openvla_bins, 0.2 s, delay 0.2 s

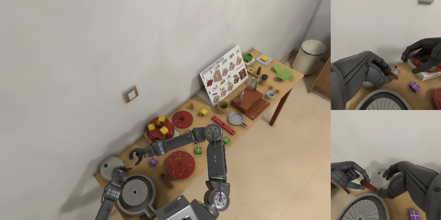R -181 292 1330, -47 82 33, -66 -57 49, 35, tips 13 16 105, 20 63 105, 6 63 105, -8 34 55, -18 33 50. L -227 343 1319, 53 0 85, 70 57 -43, 9, tips 13 -26 104, 20 -47 105, 5 -47 105, -9 -36 47, -19 -35 43. Base. Camera 2257, -11 -57 -81

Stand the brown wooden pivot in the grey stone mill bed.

150 133 140 135 131 118 110 128 128 128 128 128 128 128 128 128 128 128 128 128 128 128 137 153 138 96 107 146 0 128 129 128 128 127 129 129 127 128 128 128 128 128 128 128 128 128 128
